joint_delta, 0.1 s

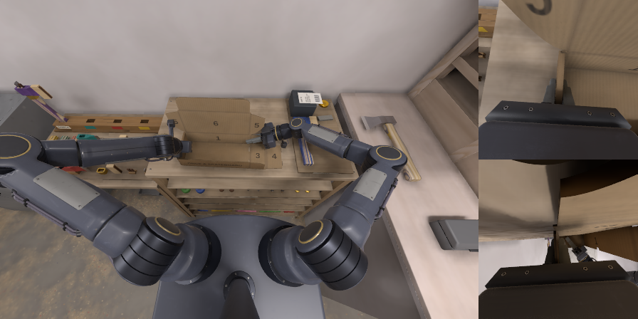R joints 43 81 57 84 -20 45 89, 530 -36 27, 1 91 -42, -100 2 1, 3. L joints 54 51 52 122 56 -43 -101, 494 258 23, 56 -1 -83, -4 -100 -1, 10. Torso joints 576. Base. Head 1 60. Camera 38 1 693, 50 1 -86, 2 -100 0

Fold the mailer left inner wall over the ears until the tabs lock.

R497501501499499502498497 L497529489502452483532515 T499 B500500500
